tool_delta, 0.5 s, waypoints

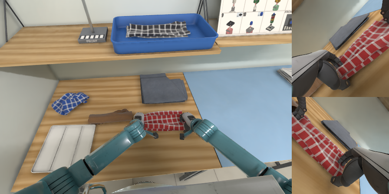R 210 670 328, 0 100 6, -8 -6 100, 49, tips 15 15 124, 21 79 126, 4 79 125. L -30 668 328, 0 100 6, 2 6 -100, 50, tips 15 -14 124, 21 -79 125, 4 -79 125. Base. Head -6 52. Camera 1470, 0 78 62, 100 0 0

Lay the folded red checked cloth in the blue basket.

R500500506500500499501t500500500i500500500m500500500 L500500506500500500501t500500500i500501500m500500500 B500500500
